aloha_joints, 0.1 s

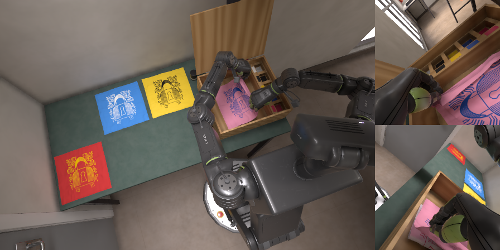R joints 57 52 -70 120 87 -61 -31, 351 -98 137, 1 0 -100, -3 100 0, 0, tips 16 41 124, 22 49 125, 6 49 126, -12 47 122, -28 49 109. L joints 67 -1 -67 49 86 -66 -52, 542 -102 112, -1 0 -100, 1 100 0, 0, tips 15 -58 121, 22 -66 126, 3 -62 124, -13 -59 121, -27 -60 109. Torso joints 471. Base. Camera 31 329 1194, 32 -8 -95, -33 -94 -3
[1.174, -0.012, -1.168, 0.853, 1.505, -1.159, -0.899, 0.00, 0.015, -0.058, 0.121, 0.022, -0.066, 0.126, 0.003, -0.062, 0.124, -0.013, -0.059, 0.121, -0.027, -0.060, 0.109, 0.990, 0.902, -1.215, 2.103, 1.524, -1.072, -0.550, 0.00, 0.016, 0.041, 0.124, 0.022, 0.049, 0.125, 0.006, 0.049, 0.126, -0.012, 0.047, 0.122, -0.028, 0.049, 0.109, 0.471, 0.000, 0.000, 0.000]

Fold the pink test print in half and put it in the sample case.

[1.173, -0.019, -1.168, 0.845, 1.503, -1.155, -0.903, 0.00, 0.019, -0.082, 0.107, 0.020, -0.045, 0.119, 0.005, -0.055, 0.122, -0.013, -0.059, 0.121, -0.027, -0.061, 0.109, 0.988, 0.906, -1.216, 2.102, 1.524, -1.069, -0.554, 0.00, 0.020, 0.075, 0.106, 0.019, 0.029, 0.115, 0.006, 0.036, 0.120, -0.012, 0.047, 0.122, -0.028, 0.049, 0.109, 0.471, 0.000, 0.000, 0.000]
